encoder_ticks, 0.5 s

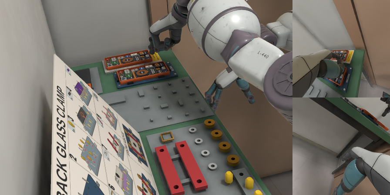R joints -16 13 -15 121 -6 -62 20, 351 -147 677, -9 -2 -100, 99 3 -9, 119, tips 21 -14 152, 30 130 154, 6 130 154. L joints 56 26 -70 112 28 -73 43, 562 -113 905, -1 -1 -100, -83 56 0, 0, tips 45 -96 117, 40 -136 149, 7 -50 81. Torso joints 553. Base. Camera 585 902 1407, 6 -84 -54, -99 1 -11
1864,2196,1880,3421,1977,1345,2270,119,21,-14,152,30,130,154,6,130,154,2681,2338,1251,3325,2363,1215,2538,0,45,-96,117,40,-136,149,7,-50,81,553,0,0,2048

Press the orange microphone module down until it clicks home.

1865,2196,1880,3421,1976,1344,2270,119,21,-14,152,30,130,154,6,130,155,2583,2223,1264,3357,2087,851,2923,0,45,-96,117,40,-136,149,7,-50,80,553,0,0,2048
